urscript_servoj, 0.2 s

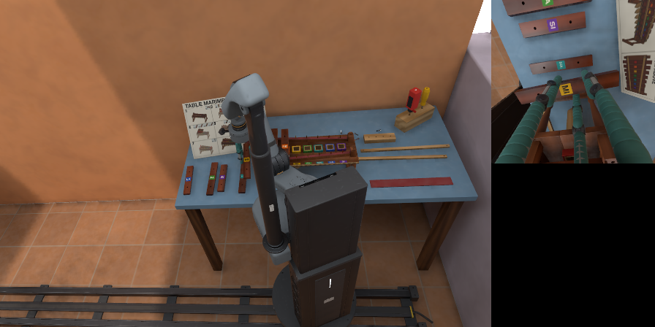R joints -24 15 22 127 -7 34 77, 496 115 119, 2 2 -100, 98 20 2, 49. Torso joints 745. Base. Camera -670 317 1329, 68 -11 -73, -32 -94 -15
servoj([-0.4165, 0.2590, 0.3809, 2.2204, -0.1244, 0.5982, 1.3497])
rq_move(158)
set_torso([0.745])
set_base([0.000, 0.000, 0.0000])

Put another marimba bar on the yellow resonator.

servoj([-0.3510, 0.2286, 0.1964, 2.1511, -0.1360, 0.8794, 1.2026])
rq_move(176)
set_base([0.000, 0.000, -0.0001])
